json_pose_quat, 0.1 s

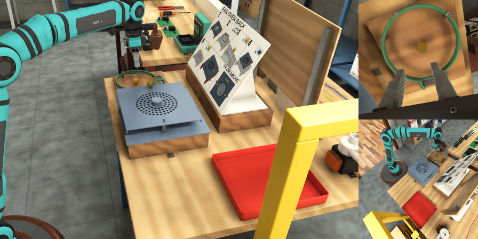R 811 123 990, 7 1 -100, 56 83 5, 41. Camera 26 -944 1649, 57 58 -59, 73 -68 3
{"arm": {"position": [0.811, 0.123, 0.990], "rotation": [0.033, 0.293, 0.955, 0.015], "gripper": 0.041}}

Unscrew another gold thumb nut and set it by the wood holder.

{"arm": {"position": [0.800, 0.093, 1.033], "rotation": [0.051, 0.567, 0.821, 0.039]}}
